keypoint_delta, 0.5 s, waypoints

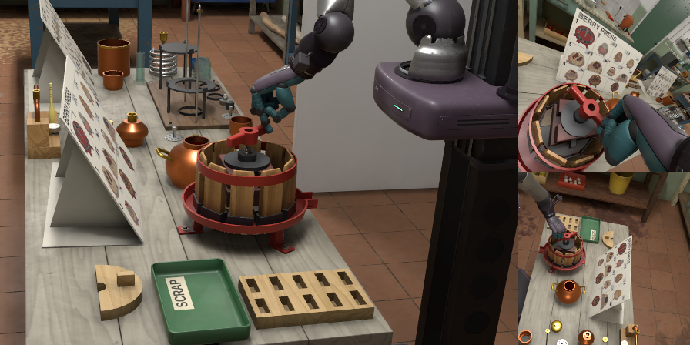R 51 588 1620, 0 100 0, -94 0 35, 0, tips 21 44 80, 18 42 122, 6 44 75, -10 40 66, -22 39 60. Base. Camera 799, 2 39 92, 100 -6 0

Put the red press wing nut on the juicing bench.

R465468471501500500501500500t500500500i499504502m500500500r500500500l500500500 B500500500
